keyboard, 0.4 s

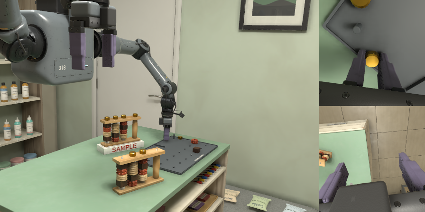R -139 48 674, 0 100 0, -43 0 -90, 94. L 60 537 1709, 0 100 0, 7 0 -100, 25. Base. Camera 563, 1 20 98, 100 -4 0

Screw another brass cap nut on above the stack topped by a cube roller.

L> a1 r79 s4 q1 x25
